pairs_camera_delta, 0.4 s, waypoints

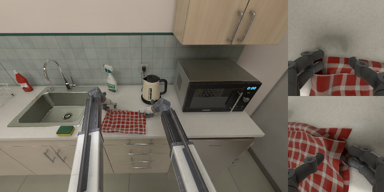R -3 145 976, -51 38 77, 86 24 45, 41, tips 0 -30 145, 12 29 146, -12 28 146. L -268 98 1040, 22 49 85, 97 -19 -14, 42, tips 0 30 145, 12 -28 147, -12 -29 147. Camera 763, 0 -77 -63

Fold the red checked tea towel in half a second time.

R: position x=+0 y=+1 z=+1 rotation rx=-0.1 ry=+0.0 rz=+0.1 grip=+3 thumb thumb_x=+0 thumb_y=+0 thumb_z=+0 index index_x=+0 index_y=+0 index_z=+0 middle middle_x=+0 middle_y=+5 middle_z=+1 | L: position x=+9 y=-20 z=-16 rotation rx=-0.1 ry=+0.7 rz=-0.8 grip=-11 thumb thumb_x=+0 thumb_y=-5 thumb_z=+0 index index_x=+0 index_y=+5 index_z=+0 middle middle_x=+0 middle_y=+5 middle_z=+0
